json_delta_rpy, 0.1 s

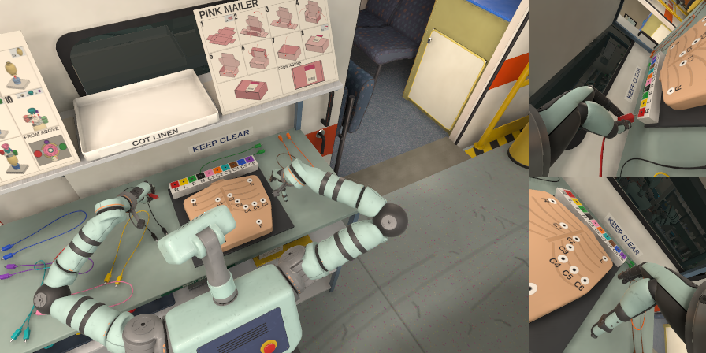R 441 -317 132, 0 0 -100, 100 0 0, 81, tips 13 -10 103, 18 89 104, 3 90 105. L 599 94 154, 38 -21 -90, -58 71 -41, 1, tips 16 -30 104, 13 -49 106, 5 -38 53. Base. Camera -223 49 1096, 58 -27 -76, -44 -90 -2

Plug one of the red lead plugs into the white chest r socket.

{"left": {"position": {"x": -0.9, "y": -22.6, "z": -1.2}, "rotation": {"roll": 4.1, "pitch": -2.4, "yaw": -4.2}, "grip": 0.00}}
